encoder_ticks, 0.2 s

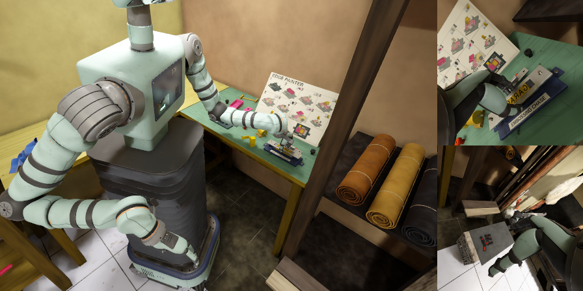R joints -36 31 2 141 39 -69 34, 242 -321 65, 0 0 -100, 100 0 0, 81, tips 13 -10 103, 18 89 104, 3 90 105. L joints 21 13 -14 96 23 -124 121, 478 277 39, 0 -1 -100, -44 -90 1, 28, tips 13 -18 104, 20 -59 105, 5 -59 105. Torso joints 256. Base. Camera 439 -581 725, -23 73 -64, 95 30 0
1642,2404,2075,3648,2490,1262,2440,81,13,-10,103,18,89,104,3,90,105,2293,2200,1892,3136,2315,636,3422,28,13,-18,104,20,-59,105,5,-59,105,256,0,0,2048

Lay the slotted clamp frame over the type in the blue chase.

1642,2404,2075,3648,2490,1262,2440,81,13,-10,103,18,89,104,3,90,105,2291,2202,1891,3133,2314,641,3422,27,13,-18,104,20,-59,105,5,-59,105,256,0,0,2048
